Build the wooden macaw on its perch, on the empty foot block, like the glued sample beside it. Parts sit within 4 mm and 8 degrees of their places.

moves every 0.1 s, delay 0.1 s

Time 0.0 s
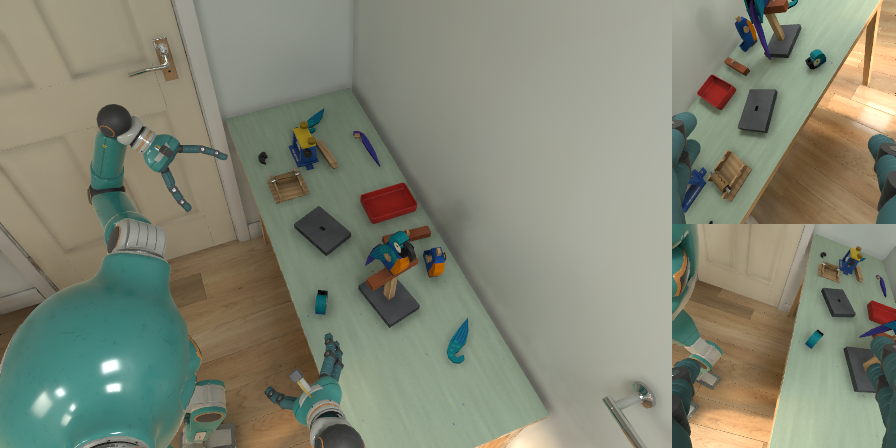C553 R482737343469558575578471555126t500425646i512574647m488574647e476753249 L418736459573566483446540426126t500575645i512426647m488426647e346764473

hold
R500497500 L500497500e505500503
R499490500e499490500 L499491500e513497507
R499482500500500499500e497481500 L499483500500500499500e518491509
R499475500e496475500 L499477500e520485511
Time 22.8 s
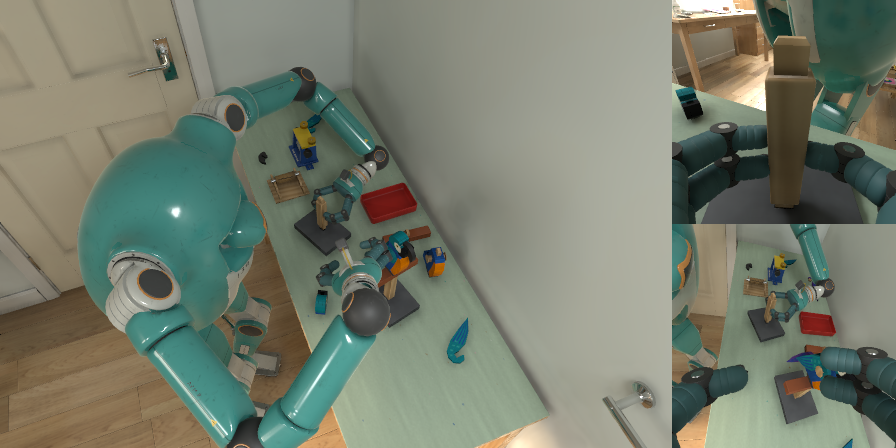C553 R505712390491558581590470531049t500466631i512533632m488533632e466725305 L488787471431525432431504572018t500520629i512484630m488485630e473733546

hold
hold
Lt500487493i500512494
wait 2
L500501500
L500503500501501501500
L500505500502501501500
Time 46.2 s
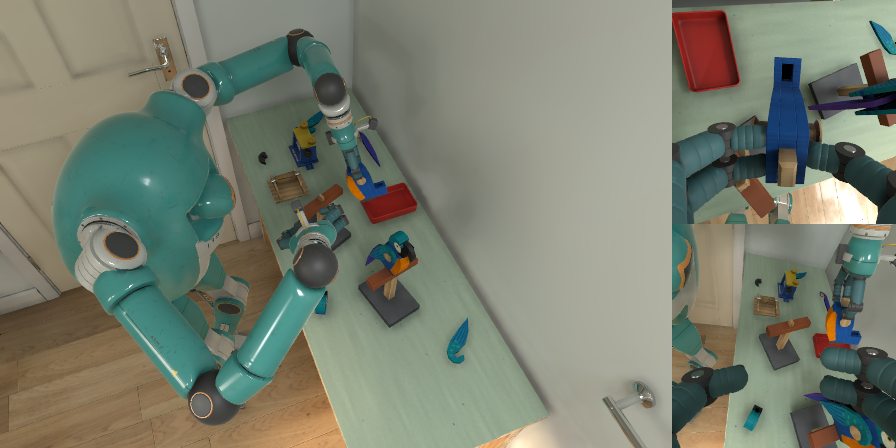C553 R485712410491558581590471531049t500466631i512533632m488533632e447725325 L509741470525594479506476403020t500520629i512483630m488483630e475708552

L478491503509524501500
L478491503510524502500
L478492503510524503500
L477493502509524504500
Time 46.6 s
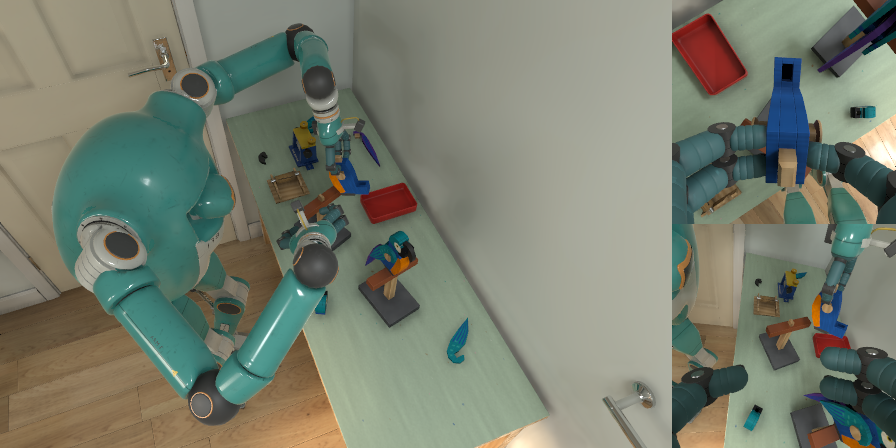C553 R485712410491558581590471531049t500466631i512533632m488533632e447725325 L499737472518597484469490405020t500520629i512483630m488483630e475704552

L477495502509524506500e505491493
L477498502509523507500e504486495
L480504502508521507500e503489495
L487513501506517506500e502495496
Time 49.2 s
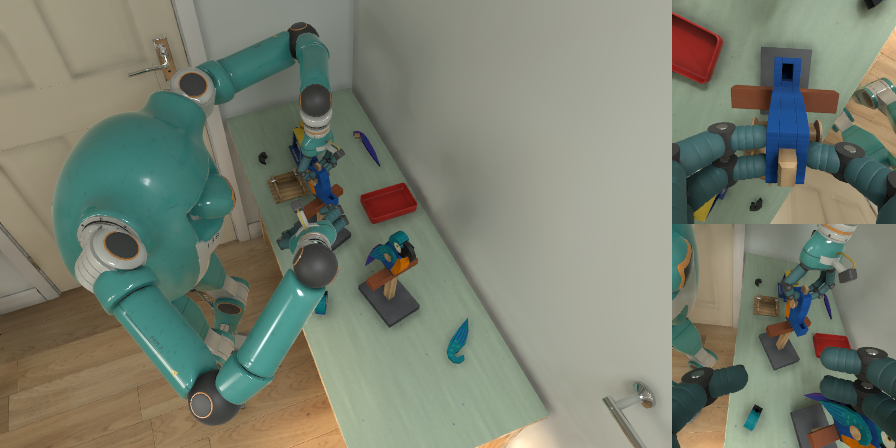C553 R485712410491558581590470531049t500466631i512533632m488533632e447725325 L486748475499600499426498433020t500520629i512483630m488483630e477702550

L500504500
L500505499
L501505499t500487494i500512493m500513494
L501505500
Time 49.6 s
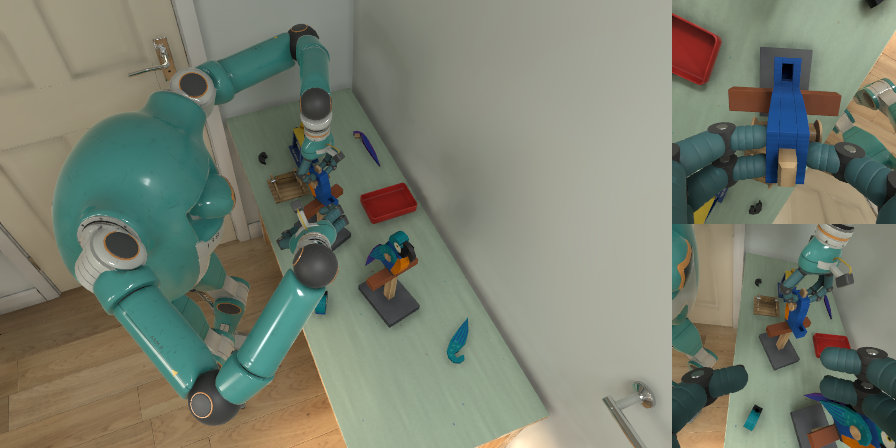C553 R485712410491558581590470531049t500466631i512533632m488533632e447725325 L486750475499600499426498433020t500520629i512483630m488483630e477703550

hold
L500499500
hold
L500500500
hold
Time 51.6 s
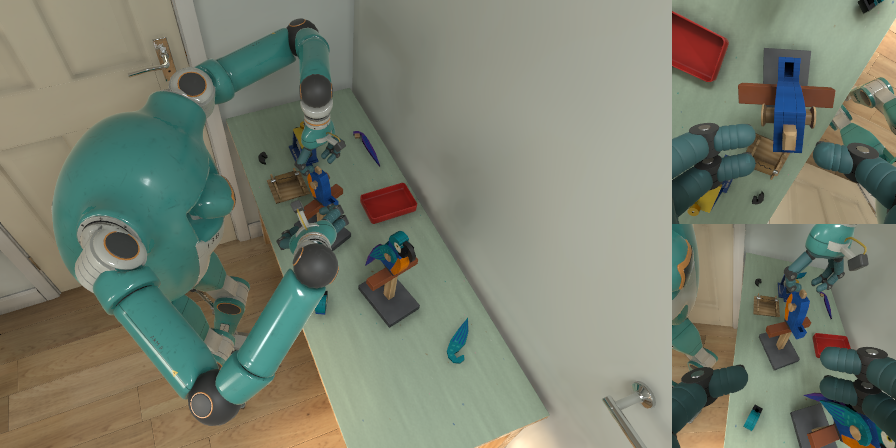C553 R485712410491558581590470531049t500466631i512533632m488533632e447725325 L487740476499600499426499433040t500529629i512472630m488472631e477699549

L517487530504492495500e481478519
L522498541505487492500e475484524
L525509546505484490500
L526515547505482488500
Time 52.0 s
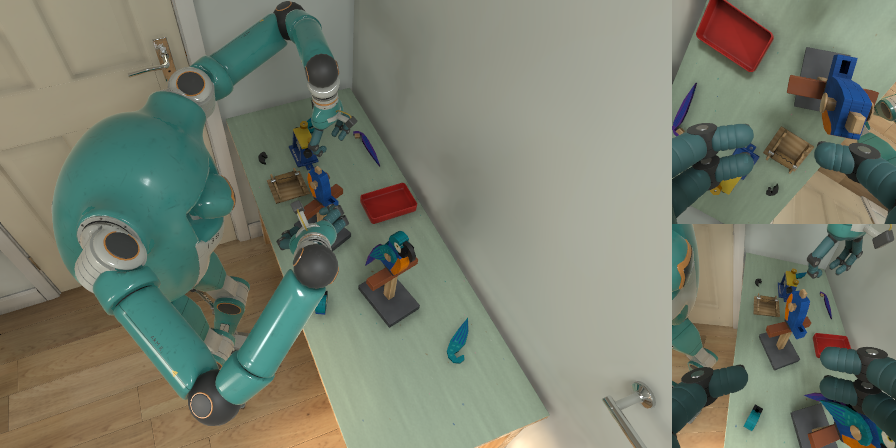C553 R485712410491558581590471531049t500466631i512533632m488533632e447725325 L496736490508600505438509422041t500530629i512472630m488471631e469691557

L525520546504481488500
L525522545503480489500
L525523545502481491500
L524524545501483492500
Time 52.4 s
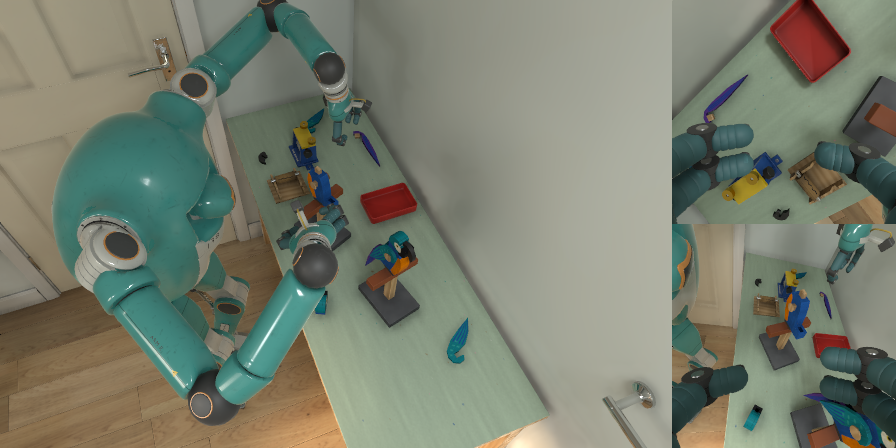C553 R485712410491558581590470531049t500466631i512533632m488533632e447725325 L508745510521597514466521408041t500530629i512472630m488471631e458691566

L524525545499484492500
L523525543498486494500
L520522538499489496500
L516517530499492497500
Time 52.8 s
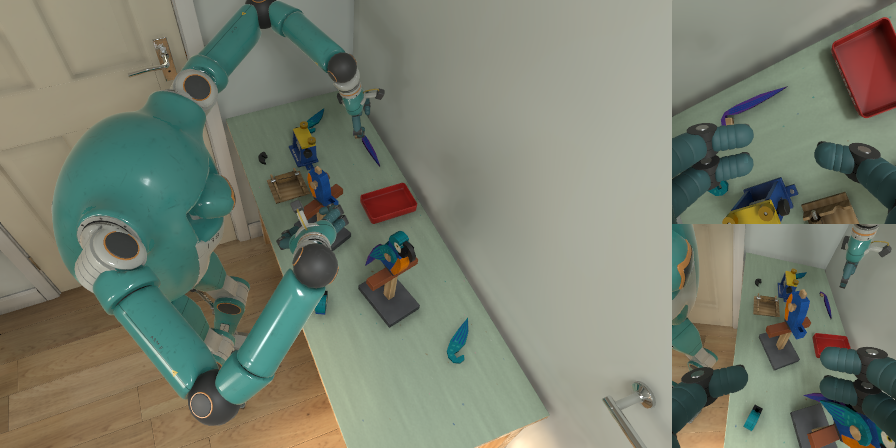C553 R485712410491558581590470531049t500466631i512533632m488533632e447725325 L519756530526595518490521403041t500530629i512472630m488471631e450692571

L510510518
L504503506500499499500
hold
hold
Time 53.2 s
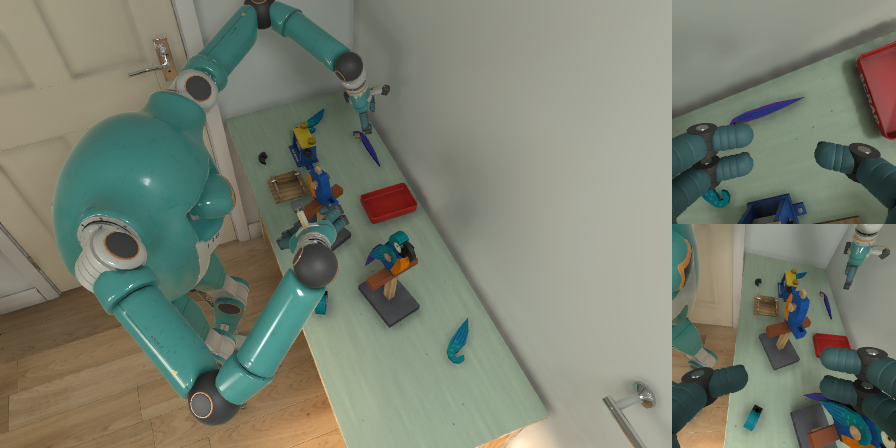C553 R485712410491558581590470531049t500466631i512533632m488533632e447725325 L523760536527595518496520402041t500530629i512472630m488471631e449693572

hold
L500500500
B501499503
B504496515
L500500500 B508492533
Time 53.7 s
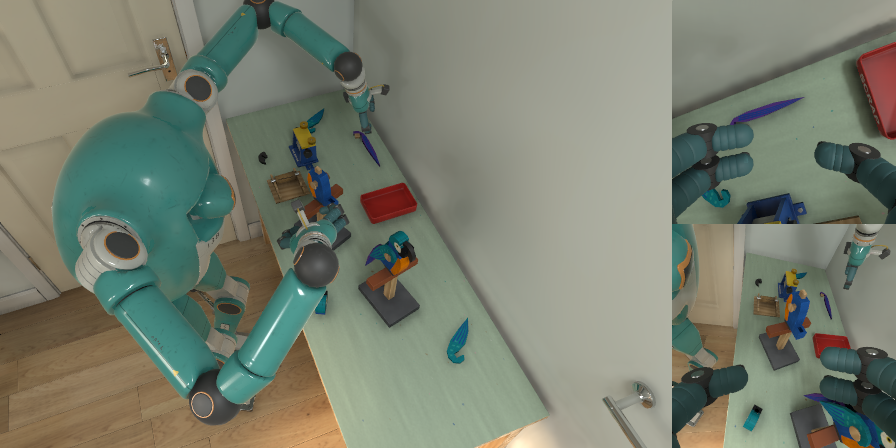C553 R485712411490558581590470532049t500466631i512533632m488533632e447725325 L522759537527594519496520402041t500530629i512472630m488471631e448693572

B512488548
B515485557
B515485559
B514487554
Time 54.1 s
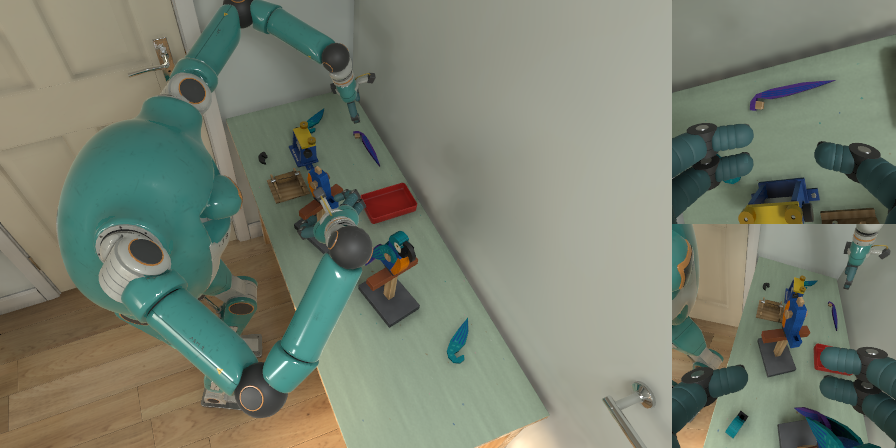C553 R494712419478558579584471545049t500466631i512533632m488533632e466725329 L512759549524594523511520403041t500530629i512472630m488471631e435693573

B510490541
B505494522
hold
hold
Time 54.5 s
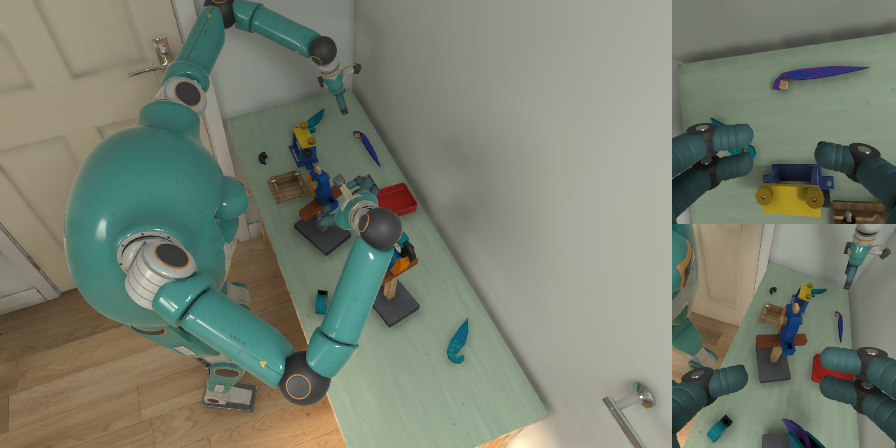C553 R500712426470558576579471554049t500466631i512533632m488533632e484725334 L503760557521595525521520404041t500530629i512472630m488471631e422693572

hold
hold
hold
hold
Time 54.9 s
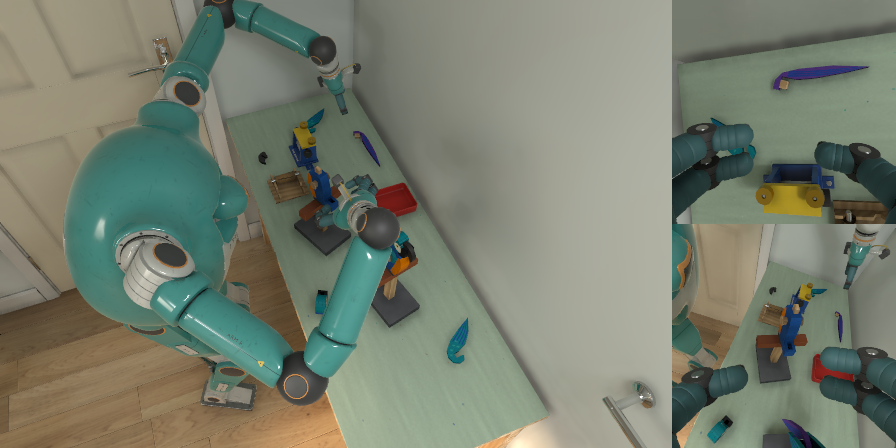C553 R499712426470558576579471553049t500466631i512533632m488533632e484725334 L503760557521594525521520404041t500530629i512472630m488471631e422693573

hold
L495509511499496499500
L489519522498492498500
L484526532497488497500
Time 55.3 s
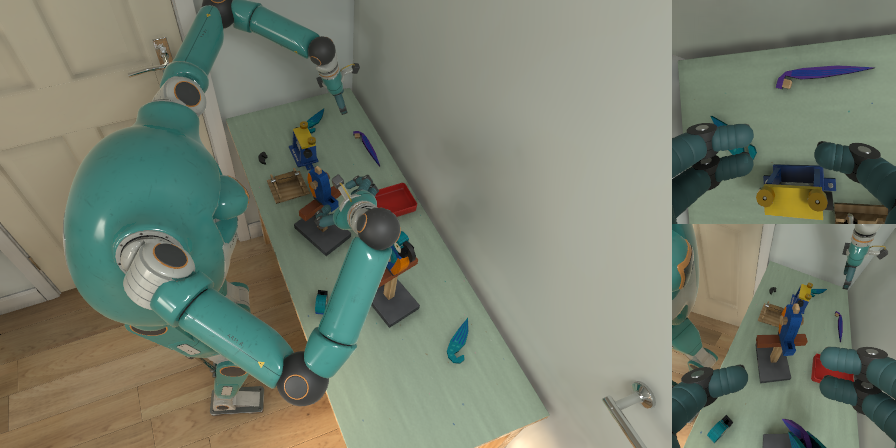C553 R499712426470558576579470553049t500466631i512533632m488533632e484725334 L502762560521595525525519405041t500530629i512472630m488471631e421693573

L481531538495484497500
L479534541492481498500
L478534542490480500500
L479534542489480502500
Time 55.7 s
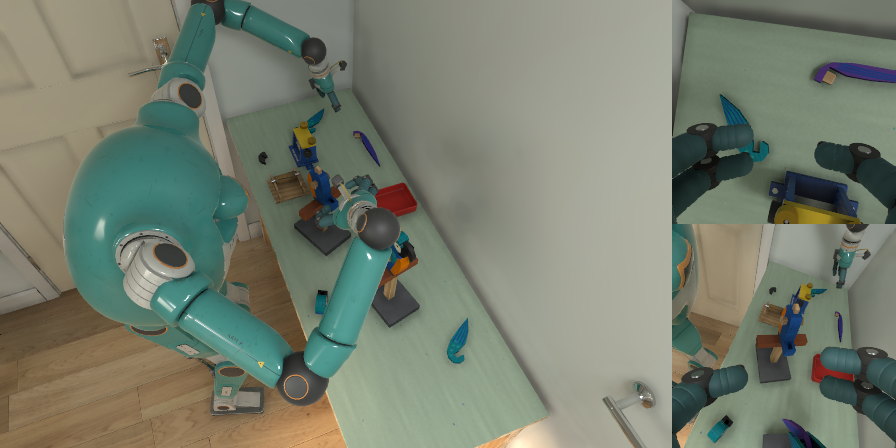C553 R499712426470558576579470553049t500466631i512533632m488533632e484725334 L494776576518596520549509413041t500530629i512472630m488471631e414691574

L479535541489480504500
L481533538489482506500
L483531534490485507500
L487526526492489506500
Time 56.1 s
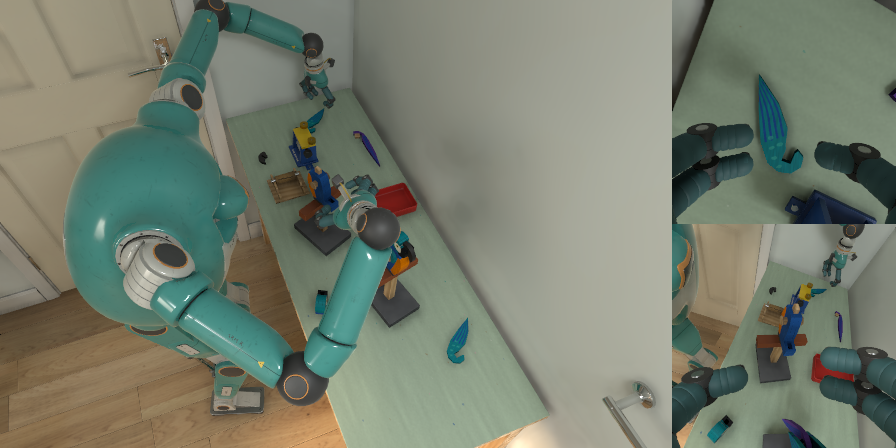C553 R499712426470558576579470553049t500466631i512533632m488533632e484725334 L485791594506600507572500430041t500530629i512472630m488471631e415697574

L491521517495493504500
L495516509498496502500
L499512503
L500506500
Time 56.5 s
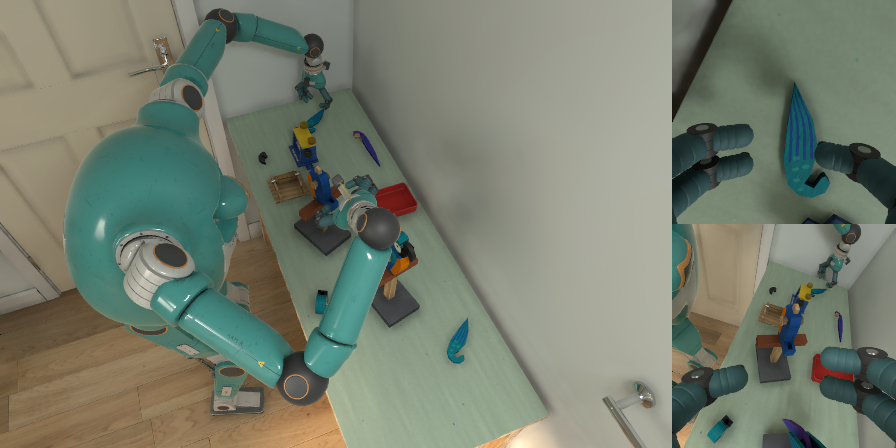C553 R499712426470558576579470553049t500466631i512533632m488533632e484725334 L482800600500600500578499438041t500530629i512472630m488471631e420706574

L500502500
hold
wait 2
L505508497500500501500
L508517495t500496500i500504500m500504500
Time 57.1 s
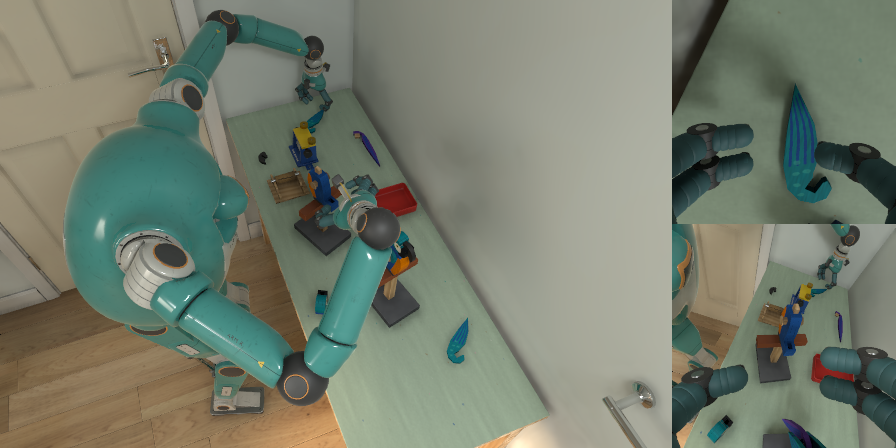C553 R499712426470558576579470553049t500466631i512533632m488533632e484725334 L482802600501600500578500438041t500530629i512472630m488471631e420707574

L509520495t500495499i500502500m500502499
L507518496t500495500i500503500m500503500
L504514497500501500500t500497500i500505500m500505500
L501509499
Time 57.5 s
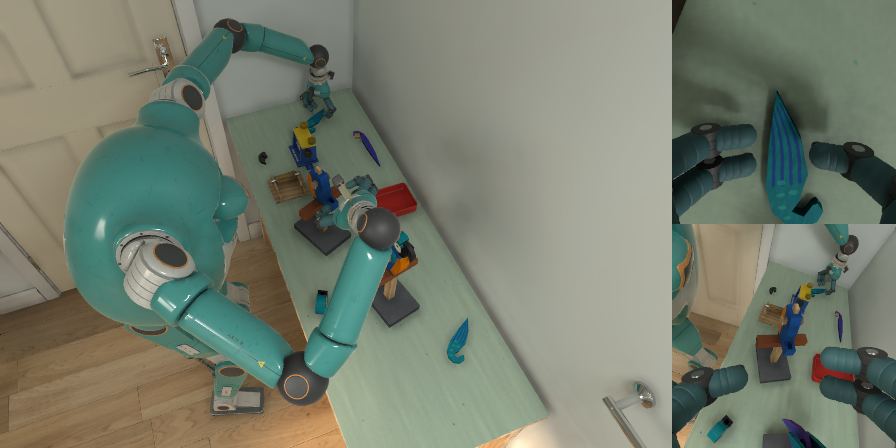C553 R499712426470558576579471553049t500466631i512533632m488533632e484725334 L485809598500600500578500438034t500525629i512474630m488474630e424714573

L500504500t500498500i500505500m500505500
Lt500498500i500505500m500505500
Lt500497500i500505500m500505500
L499500500t500497500i500505500m500505500
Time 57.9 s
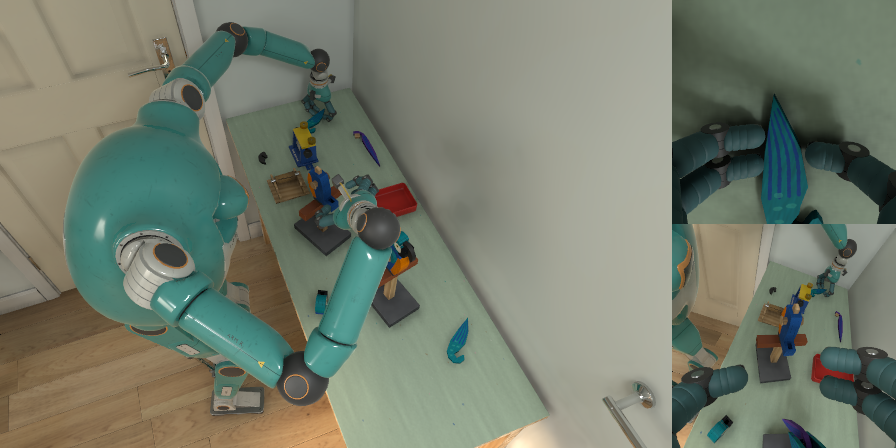C553 R499712426470558576579470553049t500466631i512533632m488533632e484725334 L486811597500600500578500437026t500523629i512480630m488479631e425715572

Lt500496500i500505500m500505500
Lt500502500i500505500m500500499
L500501500t500499499i500501500m500502499
Lt500492495i500505497m500507496
Lt500485492i500509494m500512494
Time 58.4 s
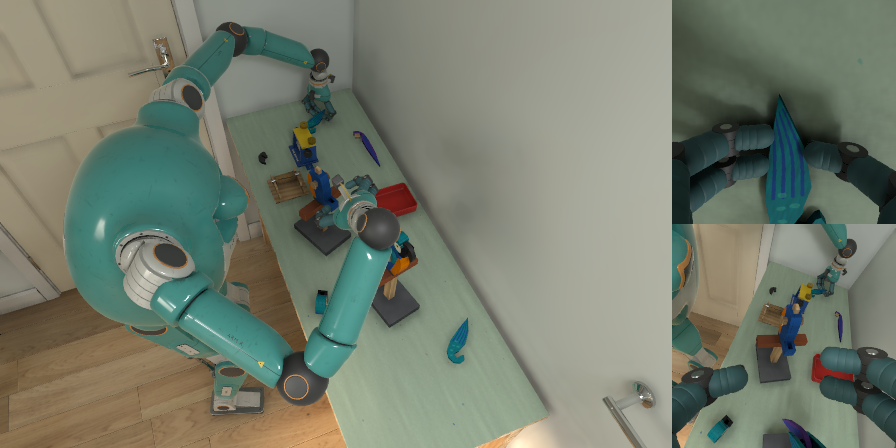C553 R499712426470558576579470553049t500466631i512533632m488533632e484725334 L485811597500600500578500437021t500522630i512485631m488482631e425715573

Lt500482490i500512493m500514493
R501500502500501501500t500504499i500496499m500496499 L500499500
R505502513499505504500t500512499i500488499m500488499 L500494500t500481489i500514493m500515493
R509504526497510507500t500504499i500497499m500497499 L501487500
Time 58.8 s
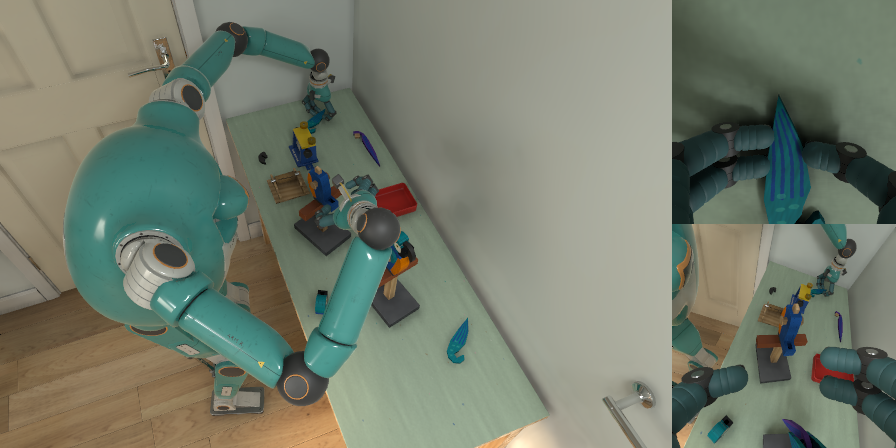C553 R499712426470558576580471553048t500467631i512532632m488532632e484725334 L486811597500600500578500437020t500521630i512485630m488483630e425715573

R513505536496516511500t500504499i500497499m500497499 L504478498
R515506541496520514500t500504500i500495500m500495500 L509472493500498499500
R515506541497521516500t500504500i500495500m500495500 L521470484499492493500
R514506538497521516500i500496500m500496500 L532473474498486486500
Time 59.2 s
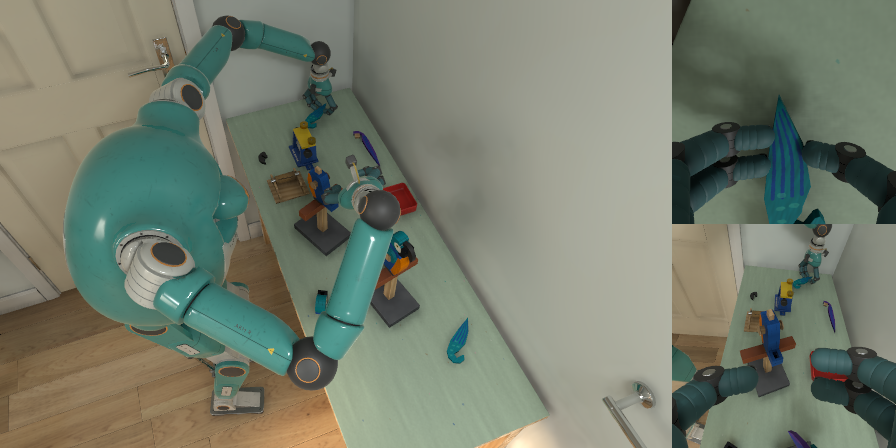C553 R505714441478558579593488535034t500475630i512525631m488525631e489723341 L487803596500600500578500438020t500521630i512485630m488483630e424710573

R513505536498522517500t500502498i500497499m500497499 L537478468496483483500
R513505535499522517500t500508496i500492497m500492497 L537483465495481482500e496486500
R513506533499521517500t500499500i500499500m500499500 L535485464493481482500e497489500
R512506533500521517500t500498502i500502501m500502501 L533486464491481482500
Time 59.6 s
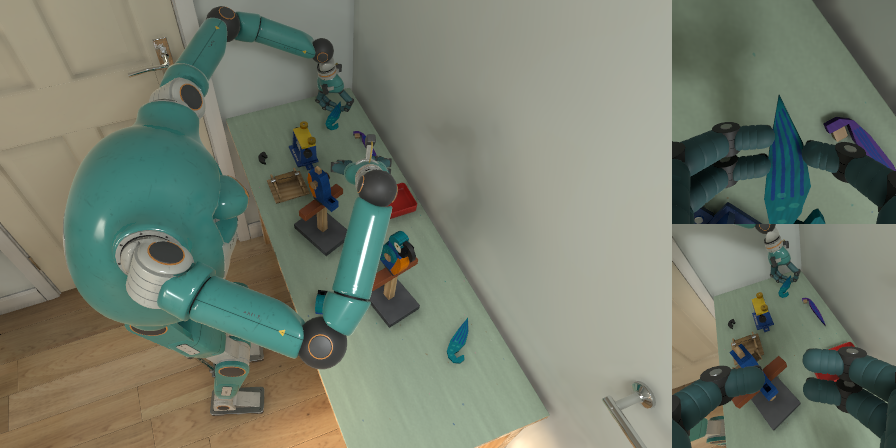C553 R511716457489557582599514504023t500480628i512519630m488519630e493722350 L503792583523597498589478459020t500521630i512486630m488483630e421703574

R511508534501521517500t500497502 L529488464489481483500
R511507534502520517500 L526486464487482485500
R510509535502520518500 L522485465486483487500
R509512536502520517500 L520485466486484488500
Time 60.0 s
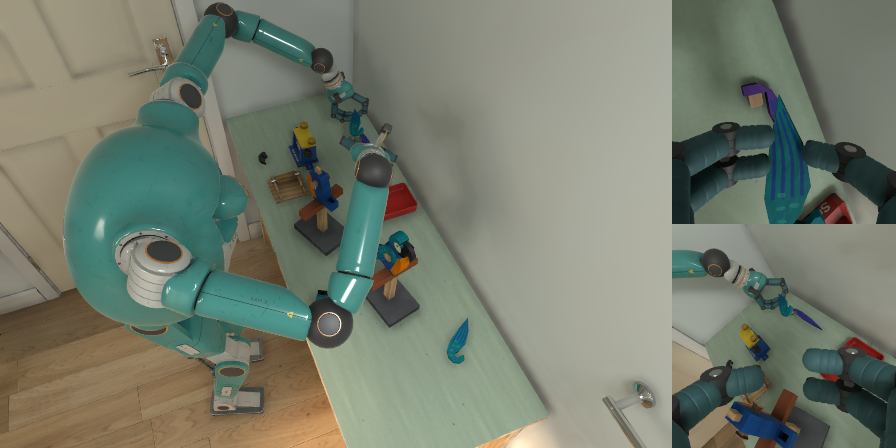C553 R517719472500555584588539475026t500478630i512521630m488521630e495721360 L516786567547588493588453491020t500521630i512486630m488483630e420702574

R506514533502516514500 L518485466485485490500
R503514527502511510500 L515484466483486491500
R502511519501506505500 L513483466482486492500
R501508512 L511481465482486494500
